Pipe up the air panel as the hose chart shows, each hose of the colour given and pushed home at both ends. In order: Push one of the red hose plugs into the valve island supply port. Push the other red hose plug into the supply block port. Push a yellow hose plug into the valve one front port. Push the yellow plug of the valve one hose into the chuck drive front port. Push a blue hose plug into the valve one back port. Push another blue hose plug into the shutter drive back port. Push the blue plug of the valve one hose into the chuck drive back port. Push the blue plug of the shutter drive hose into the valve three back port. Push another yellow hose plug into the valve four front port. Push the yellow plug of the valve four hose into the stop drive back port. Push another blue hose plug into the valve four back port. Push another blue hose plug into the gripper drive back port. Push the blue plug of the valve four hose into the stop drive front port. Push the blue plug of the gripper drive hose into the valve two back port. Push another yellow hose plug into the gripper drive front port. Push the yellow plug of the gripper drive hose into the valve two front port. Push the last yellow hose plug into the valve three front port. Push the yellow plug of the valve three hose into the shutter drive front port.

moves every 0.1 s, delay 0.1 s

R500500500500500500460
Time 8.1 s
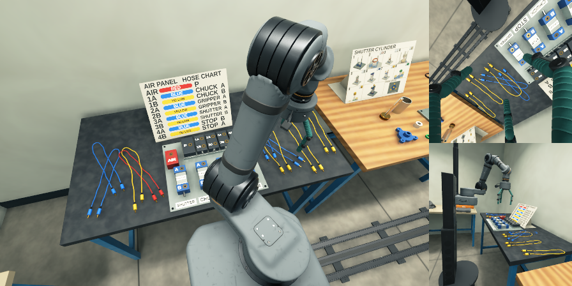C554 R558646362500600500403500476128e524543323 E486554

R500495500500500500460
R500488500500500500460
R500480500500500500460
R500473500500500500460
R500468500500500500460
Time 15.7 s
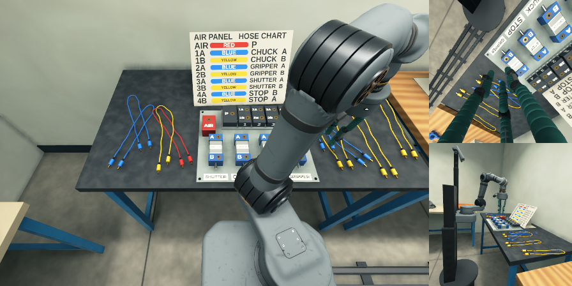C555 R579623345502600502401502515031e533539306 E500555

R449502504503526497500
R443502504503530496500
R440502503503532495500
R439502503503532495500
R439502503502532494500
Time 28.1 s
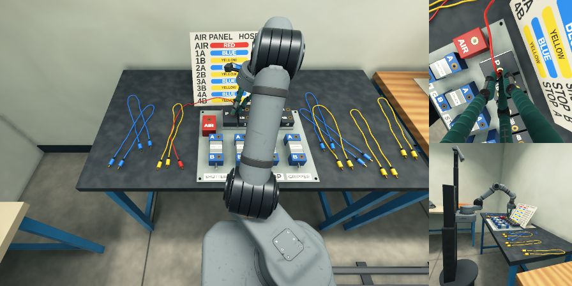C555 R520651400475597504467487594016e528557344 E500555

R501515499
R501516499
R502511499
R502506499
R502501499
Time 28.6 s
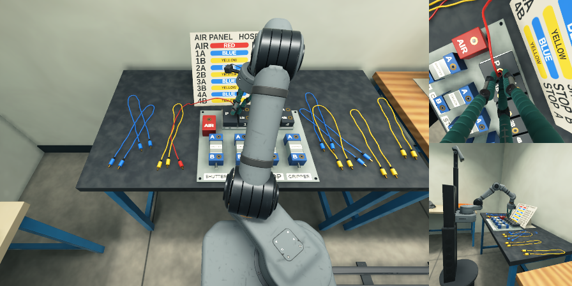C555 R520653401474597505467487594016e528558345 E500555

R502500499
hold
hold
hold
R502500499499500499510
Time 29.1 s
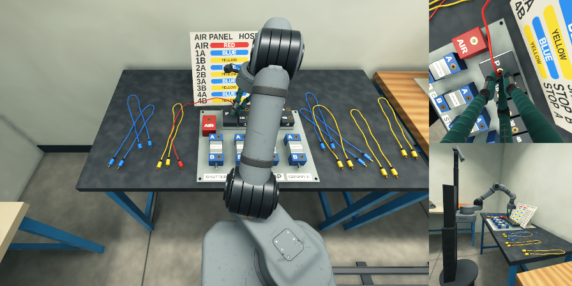C555 R520652400475597504467488594016e528557344 E500555

hold
hold
hold
R500499500500500500505
R502491500
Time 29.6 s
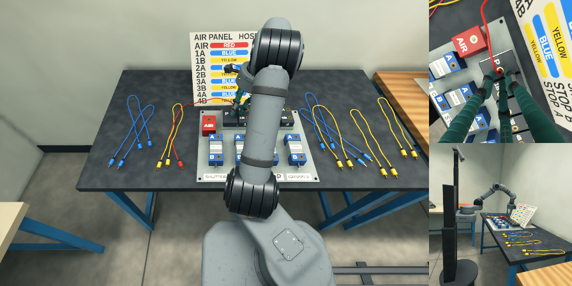C555 R521652400476597503467489594028e528557344 E500555

R503481499
R503469498500502499500
R501460495499505497500
R491454488498509493500
R480456479497512490500
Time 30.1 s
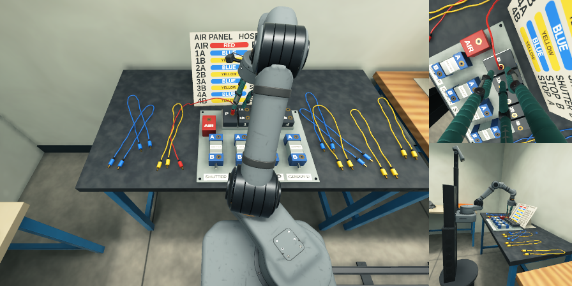C555 R521637398480598504472490595032e525551337 E500555

R466471468496515489500
R458489460495517488500e458493468
R454499457493518488500
R452501456492518488500
R454502457492517488500
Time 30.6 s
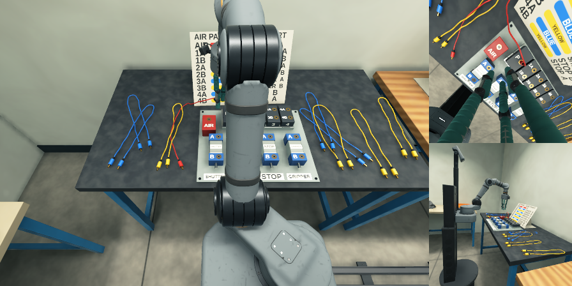C555 R502626379500600499501501600032e505546321 E500555

R454503457492517489500
R453503457491518490500
R453504459490518490500
R458516463489517491500
R464529467490516492500
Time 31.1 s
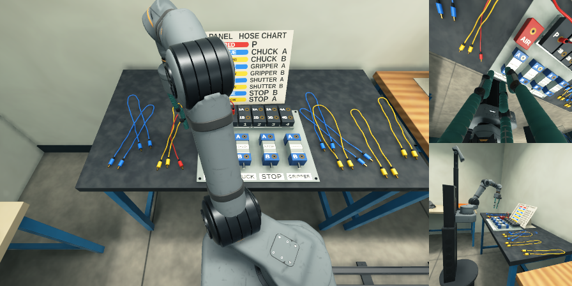C555 R476628357517597481535513593032e487551319 E500555

R475539477492513495500
R486543487493510497500
R493540494495507498500
R495533496497505499500
R496524496498504500500
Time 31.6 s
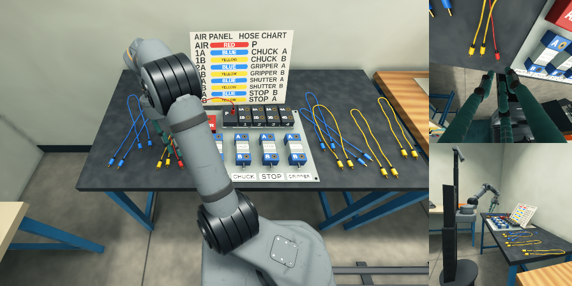C555 R466649347520591464554520582031e478562326 E500555

R498516497499503500500
R499508500
hold
R500500500
hold
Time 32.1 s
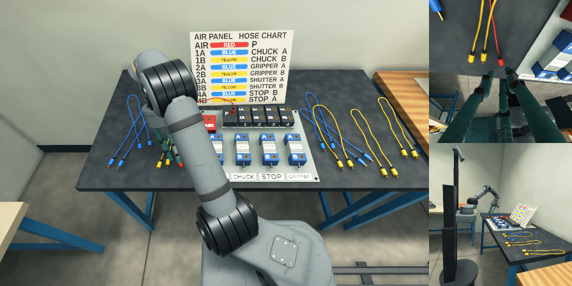C555 R465655347519590462557521579031e477564328 E500555

R500501500499500500500
R500504501496500498500
R501509501492500496500
R502514501487500493500
R502517501484500492500
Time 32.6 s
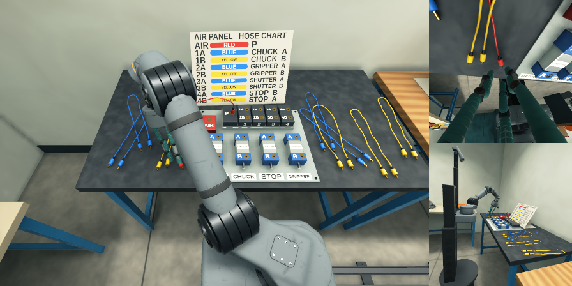C555 R465657347523586454558526577032e475572336 E500555

R502519502484500492500
R502519501487500494500
R501517500492500497500
R500513499
R500509499
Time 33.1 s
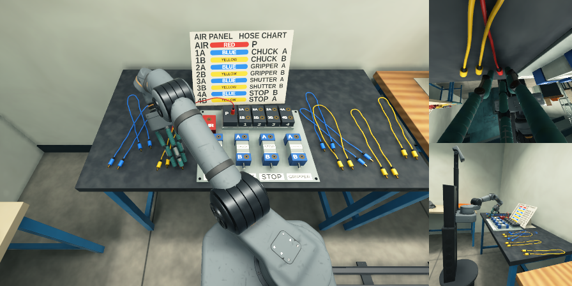C555 R466666347532570437561535570031e472592349 E500555

hold
hold
R499507502500500500490
R498504504500500500490
R498504504500500501490
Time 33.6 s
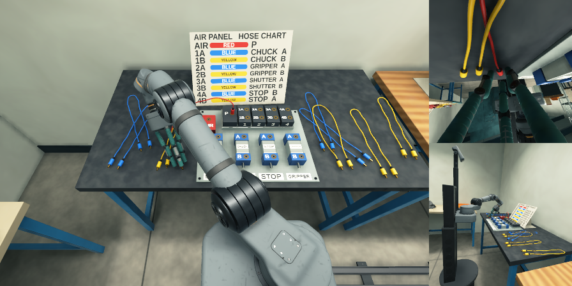C555 R466666348532571437562535571030e472593350 E500555

R499503503500500501473
hold
hold
hold
hold
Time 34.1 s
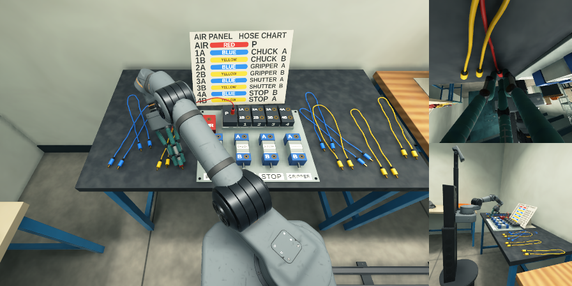C555 R466666348532570437562535570017e473593349 E500555

R500492500502498501500
R500481501505496503500
R501468501508493504500
R502458500509491505500
R503450501511488506500
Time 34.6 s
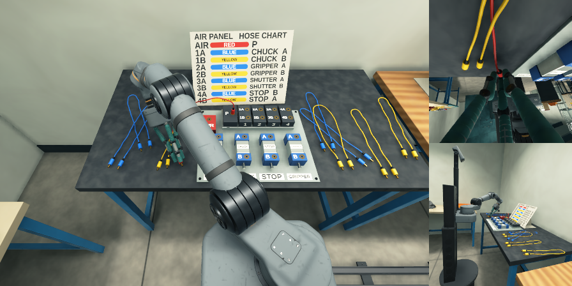C555 R466656349532577446554532578016e474577341 E500555

R504444502512486508500
R506442504513485510500
R510446509513483512500e523456459
R516462519514480515500
R521479528515479518500
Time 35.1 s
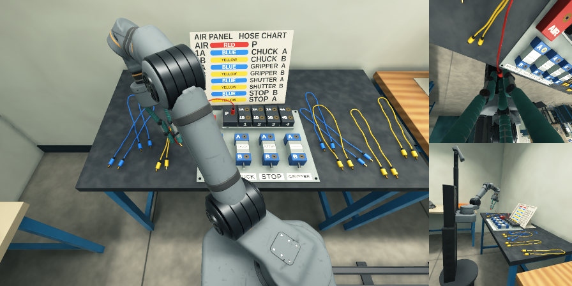C555 R469628352525594476524518595016e485551320 E500555

R524490534514479520500
R525495537513478522500
R524497537511478524500
R524497538509479525500
R525497539507479525500
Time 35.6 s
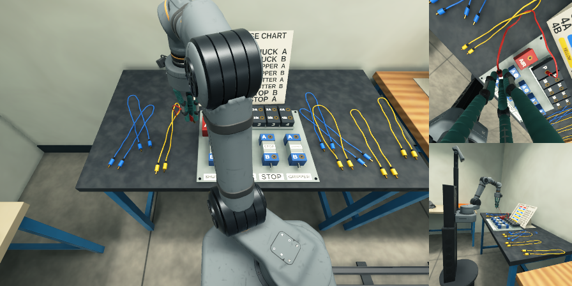C555 R482624371490599502481496598016e507542314 E500555

R525499539505478526500
R522506537503478526500
R519514534502479526500
R513527524500483523500
R507538514499486519500
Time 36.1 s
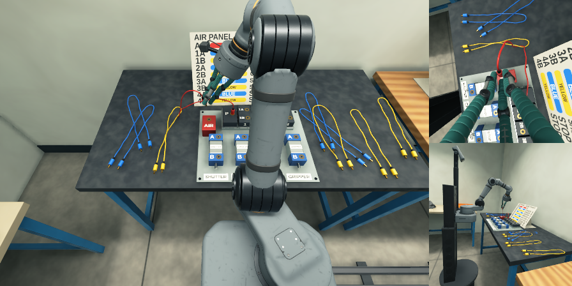C555 R494628389447584495451474583016e530550339 E500555

R502539507499489514500
R500534503499492510500
R500525502499495506500
R500517501499497504500
R500509500
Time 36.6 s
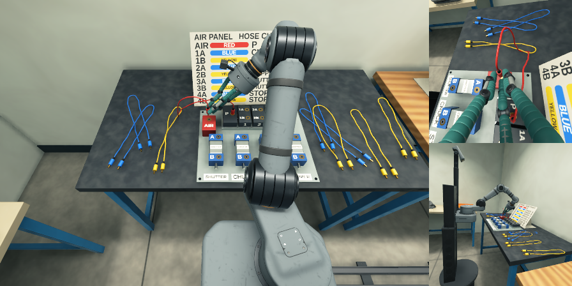C555 R496645392432571483444465575016e538563355 E500555

hold
R500500499500500500500
hold
R500501501
R502504502
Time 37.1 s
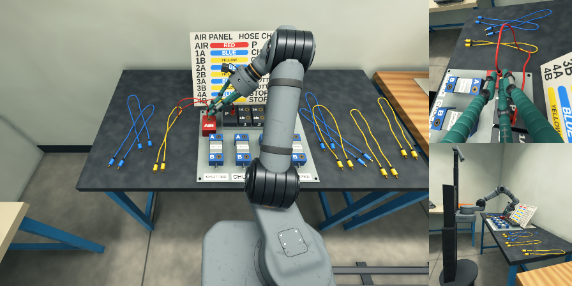C555 R496647393431571482444464575016e539564356 E500555

R504506503499500500500
R503506503
R501505501
R499505500
R498506499
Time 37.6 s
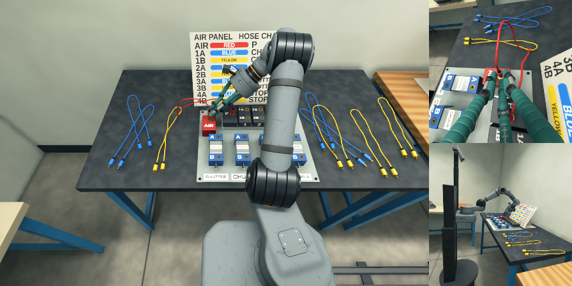C555 R497649393431570482444465575016e539566358 E500555

R499506500
R500505500
R501504500
hold
hold
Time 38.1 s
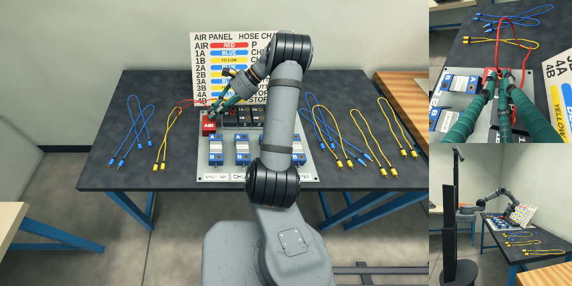C555 R496652393431570482444465575016e540567359 E500555

hold
R500501501503500489500
R500500500506500478500
R500500500508499471500
R501500500508499469500
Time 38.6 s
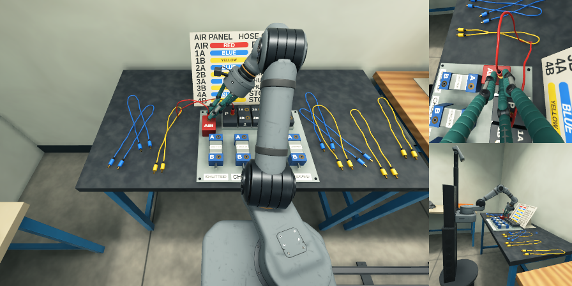C555 R496651393451586487436475573016e529559352 E500555

R502500501508500470500
R502501501507500475500
R502504501503500489500
R503509502499500502500
R504512502498500506500
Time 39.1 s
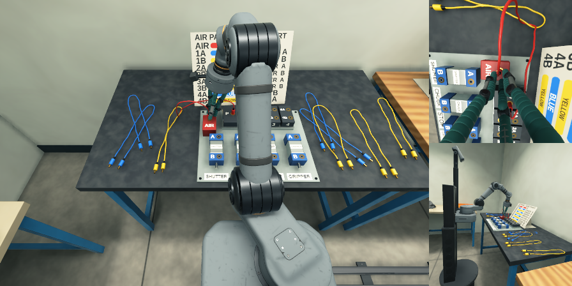C555 R496651394478597494431488571016e517555345 E500555

R503513501
R501512501
hold
R501505501
R501501501
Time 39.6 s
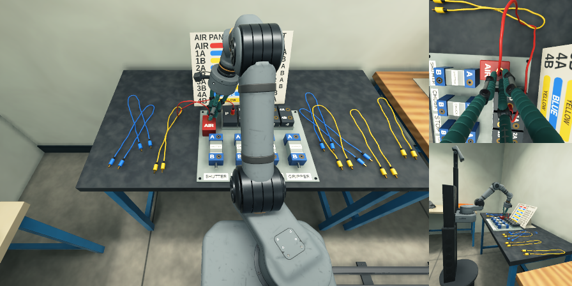C555 R496652394475597494431487571016e518556346 E500555

hold
hold
hold
R502501501500500500510
hold
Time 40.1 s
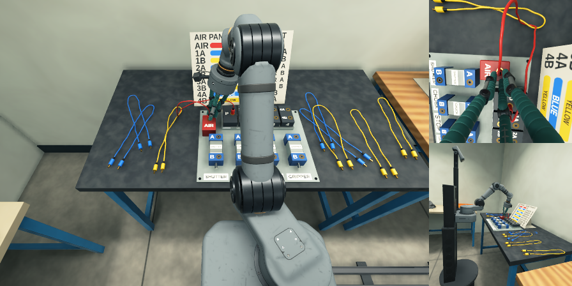C555 R496652393476597493431488571017e518555345 E500555

hold
hold
R499498499500500500505
R501490500
R503481501
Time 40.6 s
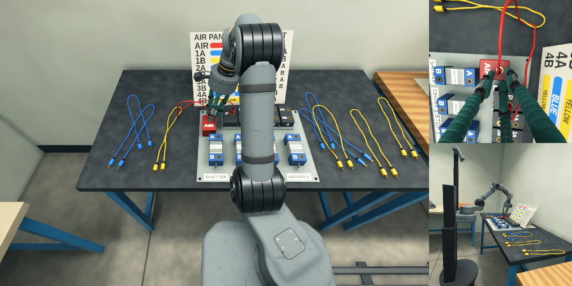C555 R497651393476597494431488571031e518555344 E500555

R503470500500503499500
R500461497501507497500
R492455489501513493500
R482456480500520490500
R469471469499525488500
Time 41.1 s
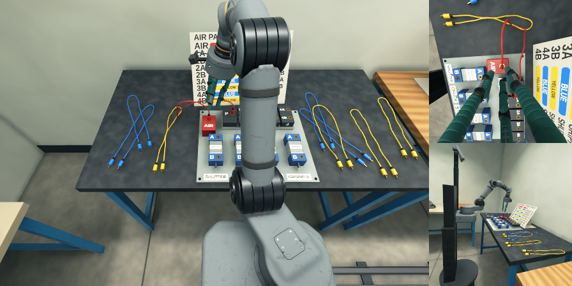C555 R494630389484599499445492583032e514547332 E500555

R459488461498528487500
R454499457497529486500
R453502457496529486500
R454502457494528487500
R454502458493528488500
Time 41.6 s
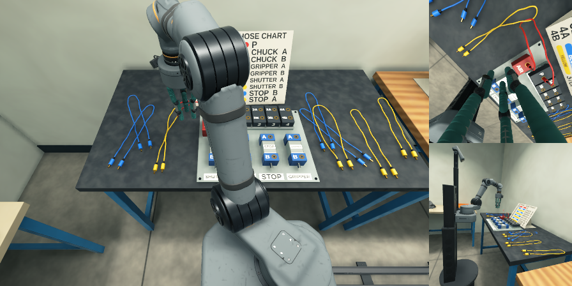C555 R470627367507600496496505600032e493547319 E500555

R455502459492529489500
R455505459491529490500
R459517463490528491500
R465530469490526493500
R476540480491520495500
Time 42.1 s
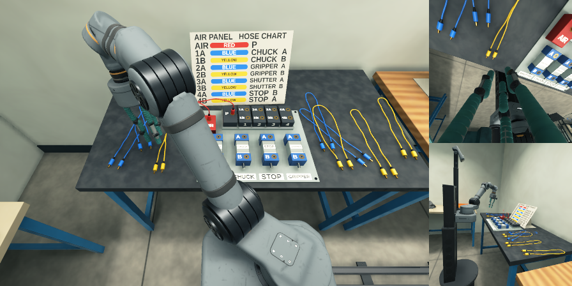C555 R448634347518595473548516586032e473559323 E500555

R487543490493515497500
R493539495495511499500
R495532496497509500500
R496524497498507501500
R498516499499505501500
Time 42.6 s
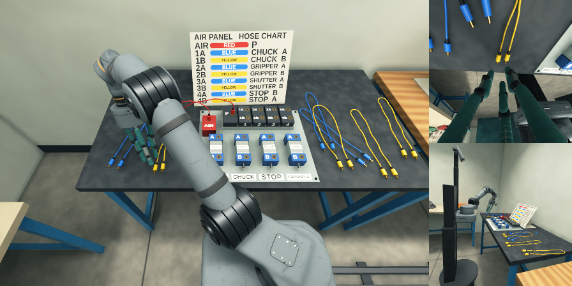C555 R443653343515591461566521573032e468569328 E500555

R499508500
hold
R500500500500500500500
R500500500
hold
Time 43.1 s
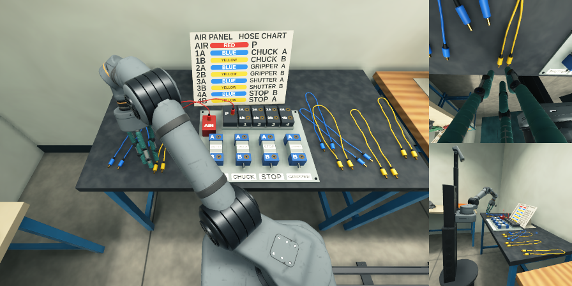C555 R443655343514591460567521571032e468570329 E500555

R500501500499500500481
R500503502497503499500
R501506506494507498500
R502509510490511498500
R502512512487514498500
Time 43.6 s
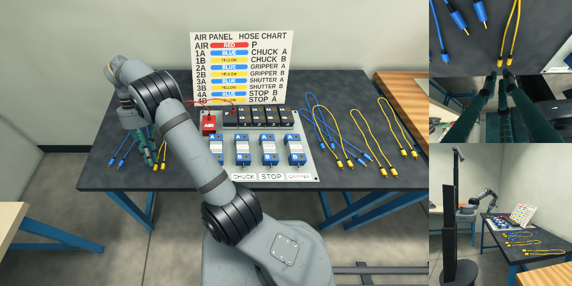C555 R443657345512586451574525562013e468577336 E500555

R502513513486516498500
R502514512486516499500
R502514511487514500500
R502514509490511500500
R501514505494506501500
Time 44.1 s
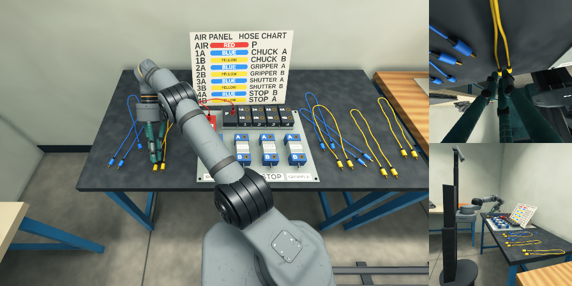C555 R444665351499572430588534534013e476599353 E500555

R499512501498502501513
R499506498
R499502497501500500525
R498501495
R498501493500500500525
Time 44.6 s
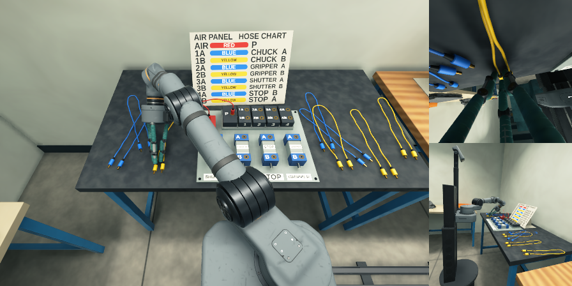C555 R444667351496571430588536531030e476600354 E500555

R499500492
R499500491
R499500489
R499501487
R499502486
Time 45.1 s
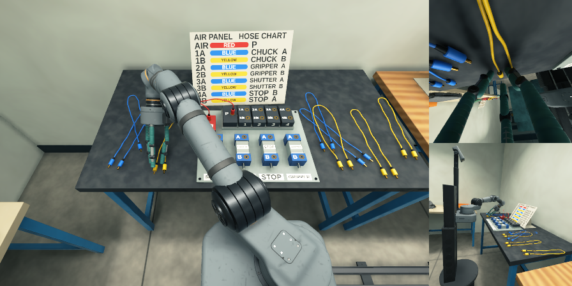C555 R444666347496571430588536531046e475594351 E500555

R499503487499499499491
R498503488499499499500
R498504490499499499484
R498505494
R499505498
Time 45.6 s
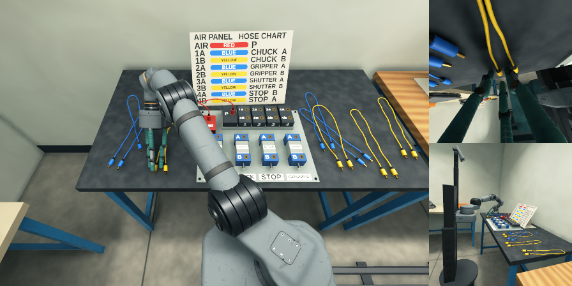C555 R444666344496571430588535531032e474592349 E500555

R499507499
R499509498
hold
hold
R499507501500500500490
R498505502500500500490
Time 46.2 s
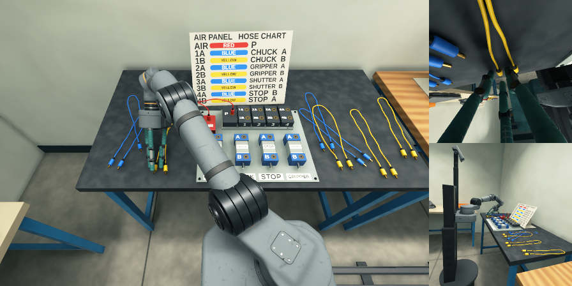C555 R443666344497570429588535531031e474593350 E500555

R498504503500499500490
R499504502500499501490
R500502501500500501479
hold
hold
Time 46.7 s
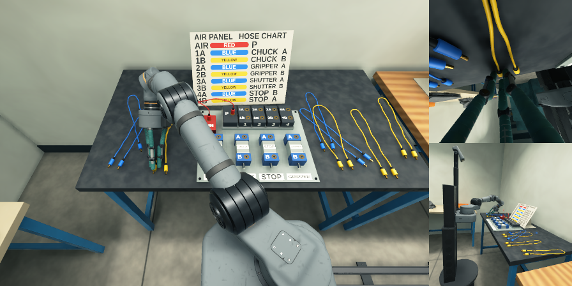C555 R443667345497570429588536531017e474595350 E500555

hold
R501492501503498500500
R502481501506495500500
R503468501509493500500e495470482
R504459500511490500500e496462477
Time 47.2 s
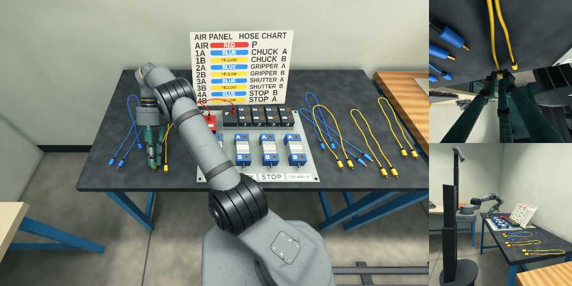C555 R444659345500576435586534539016e473586345 E500555

R505450500513488500500e498457474
R507444501514486501500e502456472
R512442503515484502500
R518446507516483503500
R533462516517483505500
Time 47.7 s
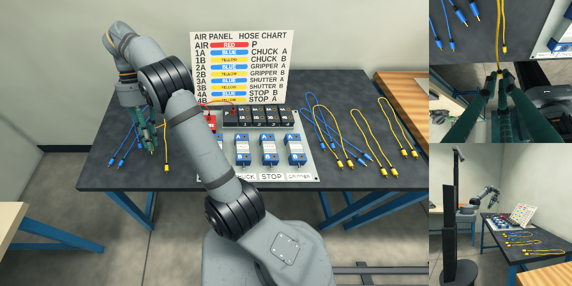C555 R449630347510591461570521568016e477561329 E500555

R547479524518482506500
R554491527517482507500
R555496529516483507500
R554497530516484508500
R554497530515484510500
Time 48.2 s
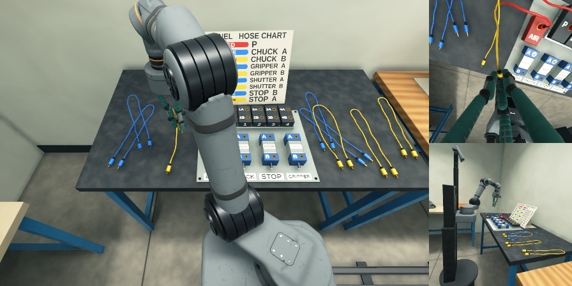C555 R477624361504600494542504591016e497544312 E500555

R555497529514484511500
R555498530514484512500
R554498531513484513500
R554498530512484513500
R555498530511484514500
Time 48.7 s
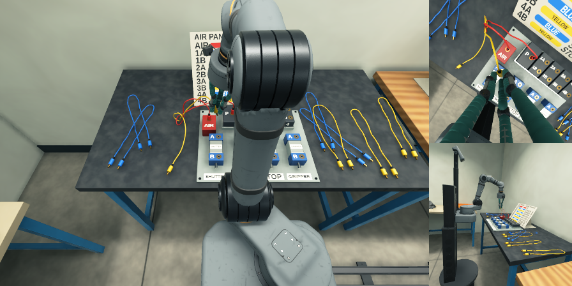C555 R506623377479596516514487598016e518539308 E500555

R554499531510483515500
R552506531510482517500
R548515529509482518500
R535528521508484517500
R521538512506487515500
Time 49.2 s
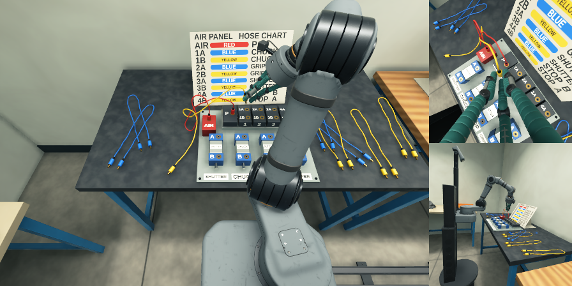C555 R532629392445582518489472595016e548545330 E500555

R509538506505490511500
R504533504503492508500
R502526502502494506500
R501518501501495504500
R501509500
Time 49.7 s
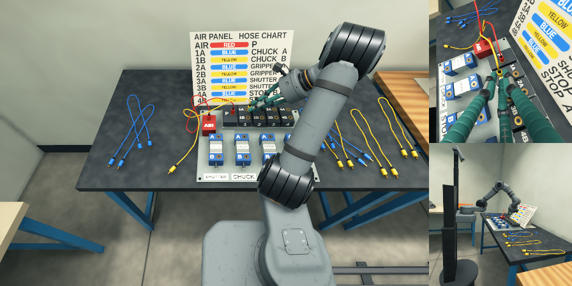C555 R536645394431571513481464591016e564557344 E500555

hold
hold
hold
hold
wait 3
R501504500503500500500
